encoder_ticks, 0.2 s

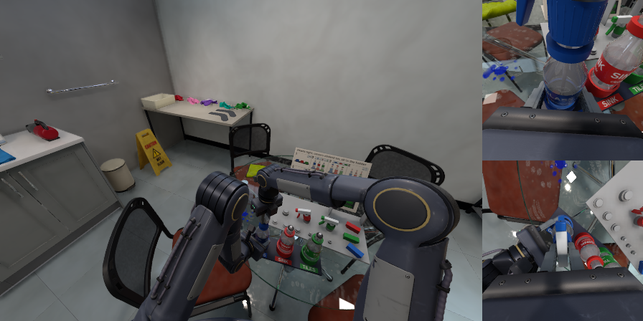R joints -20 38 11 90 -27 65 9, 462 -30 198, 0 0 -100, 57 -82 0, 20. L joints -39 61 -21 127 -8 -54 1, 460 -29 61, 69 -48 -55, -57 -82 0, 57. Torso joints 477. Base. Camera 60 11 758, 81 11 -57, 13 -99 0
1819,2480,2176,3077,1739,2790,2152,20,1601,2744,1806,3495,1952,1433,2061,57,477,0,0,2048

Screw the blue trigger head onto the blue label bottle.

1769,2473,2102,3084,1785,2764,2437,0,1601,2743,1806,3495,1952,1432,2062,51,477,0,0,2048
